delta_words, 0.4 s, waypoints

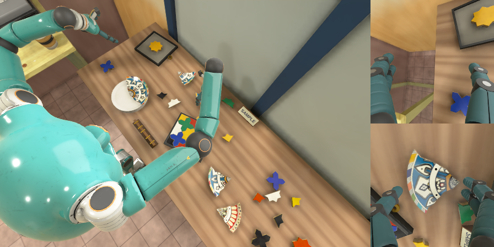R 93 777 414, -1 100 0, 80 1 60, 106, tips 0 -62 145, 12 61 147, -12 61 147. L -417 643 735, 22 76 62, 60 40 -70, 126, tips 0 75 145, 12 -74 147, -12 -74 147. Base. Camera 1636, -2 94 33, 100 3 0

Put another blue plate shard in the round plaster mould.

R right 1 down 26 tipaway 0t500500500i500500500m500500500 L right 0 B500500500
